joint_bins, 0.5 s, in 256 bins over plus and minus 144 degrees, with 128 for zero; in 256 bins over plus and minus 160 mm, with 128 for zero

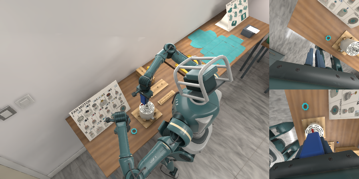R joints 105 9 -93 103 -76 86 11, 355 41 1049, 0 0 -100, 99 -15 0, 42. L joints 119 82 -101 128 -76 101 -127, 321 331 1079, 0 0 -100, 10 -99 0, 9. Torso joints 422. Base. Camera -11 625 2147, 35 -46 -82, -83 -56 -4

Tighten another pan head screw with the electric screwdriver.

128 128 129 128 129 129 127 74 128 128 128 128 128 128 128 22 128 128 128 128
